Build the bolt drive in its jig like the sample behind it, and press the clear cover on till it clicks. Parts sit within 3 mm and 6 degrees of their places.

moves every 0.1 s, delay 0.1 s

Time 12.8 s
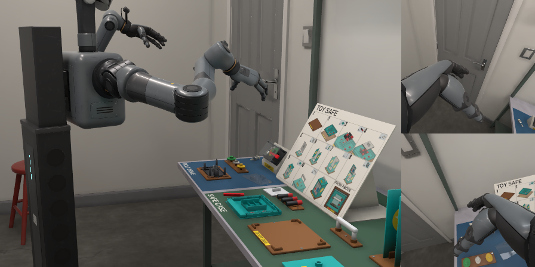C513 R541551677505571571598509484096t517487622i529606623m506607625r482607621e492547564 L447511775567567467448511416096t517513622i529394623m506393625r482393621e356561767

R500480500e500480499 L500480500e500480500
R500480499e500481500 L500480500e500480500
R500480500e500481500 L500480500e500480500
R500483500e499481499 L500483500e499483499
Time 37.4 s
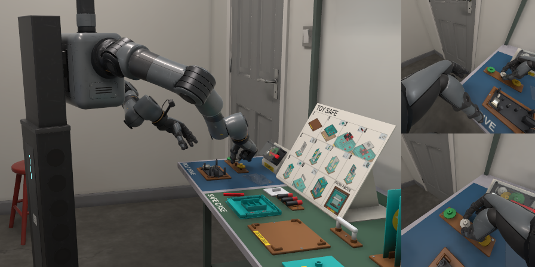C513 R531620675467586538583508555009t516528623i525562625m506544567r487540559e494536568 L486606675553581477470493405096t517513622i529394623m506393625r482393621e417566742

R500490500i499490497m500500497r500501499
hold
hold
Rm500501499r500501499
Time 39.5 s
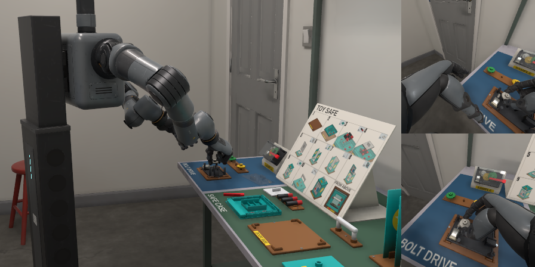C513 R511618659478586546596510528009t516528623i525562625m506545564r487542557e476537550 L486606675553581477470493405096t517513622i529394623m506393625r482393621e417566743

R500506500
R500506500
R500506500
R500506500
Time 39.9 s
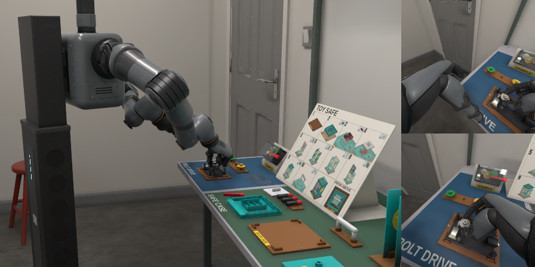C513 R511621659478586546596510528009t516528623i525562625m506545564r487542557e476540551 L486606675553581477470493405096t517513622i529394623m506393625r482393621e417566743

hold
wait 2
Rt501505499i499495499
Rt500499500i500499500
Ri500501500
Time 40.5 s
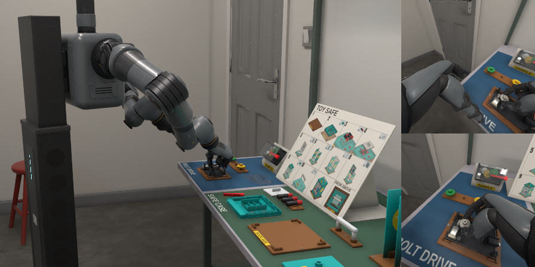C513 R511622659478586546596510528010t516527623i525562625m506545564r487542557e476541551 L486606675553581477470493405096t517513622i529394623m506393625r482393621e417566743

R500501500t500499500i500502500
Rt500498500i500503500
Rt500498500i500503500
Ri500504500
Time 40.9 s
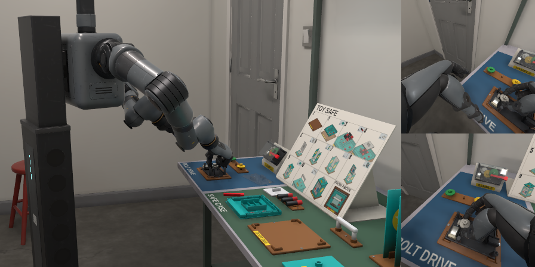C513 R511622659478586546596510528013t516525624i525563625m506545564r487542557e476541551 L486606675553581477470493405096t517513622i529394623m506393625r482393621e417566743

hold
Rt500501500i500503500m500499503r500499503
Rt501501500m500500506r500499505
R500497500m500500506r500499505
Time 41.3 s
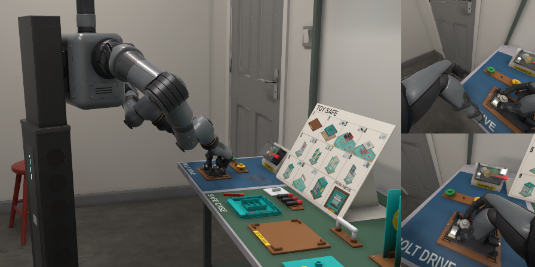C513 R511622659478586546596510528015t516524623i525567625m506544565r487541558e476541551 L486606675553581477470493405096t517513622i529394623m506393625r482393621e417566743

R500494500m500500506r500499506
R500490500m500500505r500499505
R500486500m500499504
R501481500m500500503r500500502
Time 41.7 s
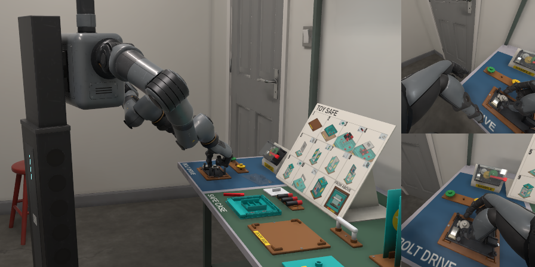C513 R511619659478586546596510528015t517525623i525568625m506544573r487540565e476537550 L486606675553581477470493405096t517513622i529394623m506393625r482393621e417566743

R504477500
R509479498499504500500m500500501
R517488496498509499500e504491501
R524498494497514498500e505504505
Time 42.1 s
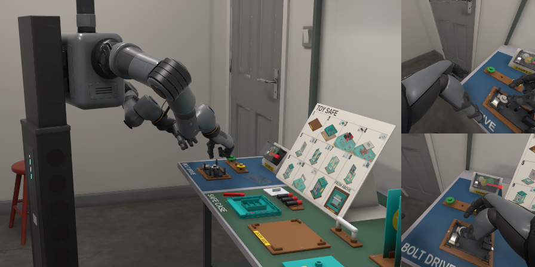C513 R514611658480587546597510523014t517525623i525568625m506544575r487540566e478530550 L486606675553581477470493405096t517513622i529394623m506393625r482393621e417566743

R530504493497516498500
R531506492497516498500
R527506493497514498500
R522504495498511498500
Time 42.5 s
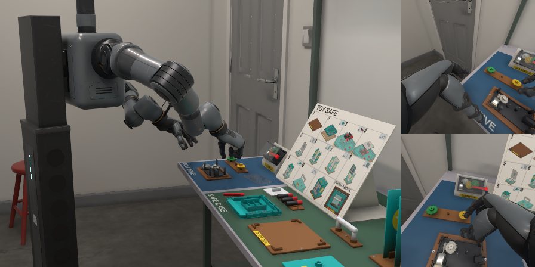C513 R527612655492589545600508501014t517525623i525568625m506544575r487540566e480536553 L486606675553581477470493405096t517513622i529394623m506393625r482393621e417566743

R516503496498508498500
R510502498499506499500
R504501499
hold
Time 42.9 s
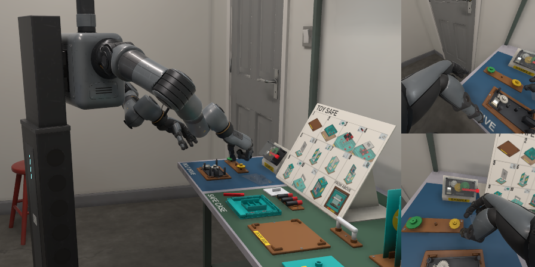C513 R533614654499590543599507490014t517525623i525568625m506544575r487540566e480540554 L486606675553581477470493405096t517513622i529394623m506393625r482393621e417566742

hold
hold
R501504506t500494500i501506500
R502507513t500493500i501507500
R502510517
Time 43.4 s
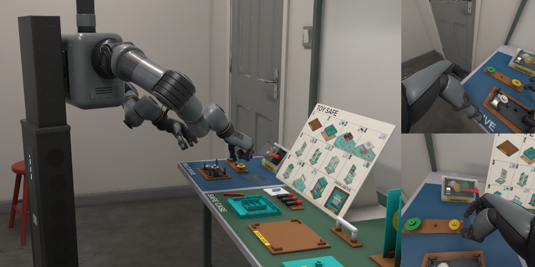C513 R533615655499590543599506490018t517522624i526571625m506544575r487540566e481543556 L486606675553581477470493405096t517513622i529394623m506393625r482393621e417566742

R501511516i500502500
R501511510
R501510505
R500511501
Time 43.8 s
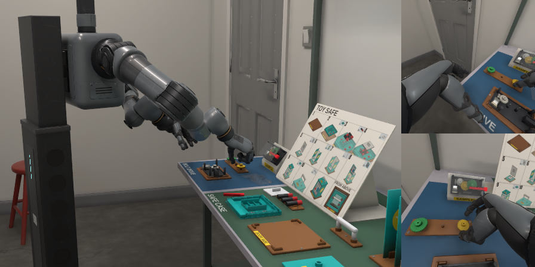C513 R534619661499590543599506490024t517518623i526575625m506544575r487540566e482550560 L486606675553581477470493405096t517513622i529394623m506393625r482393621e417566742

R499511500
R499507500
hold
hold
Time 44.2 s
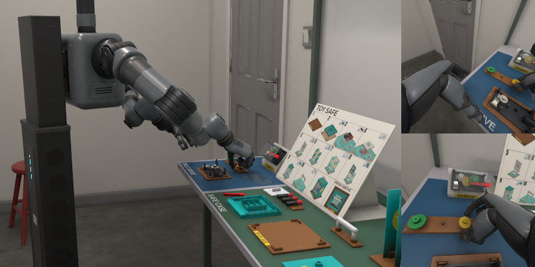C513 R534623661499590543599506490024t517518623i526574625m506544575r487540566e481552560 L486606675553581477470493405096t517513622i529394623m506393625r482393621e417566742

Rt500503500i500497500
Rt500506500i499495500
hold
Rt500504500i500495500
Rt500504500i500495500
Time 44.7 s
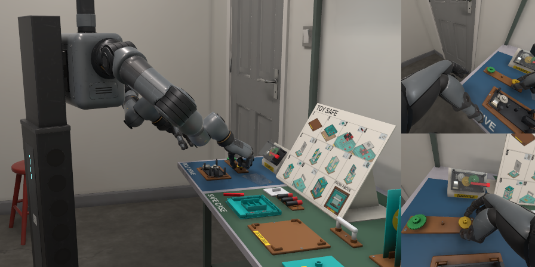C513 R534623661499590543599506490016t517524623i526569625m506544575r487540566e481552560 L486606675553581477470493405096t517513622i529394623m506393625r482393621e417566743

Ri500495500
Rt500504500i500501500
R500500500t501502499i500496499
Rt501506499i500492498m500500498r500500498
Rt501509498i499488497m500500497r500500497
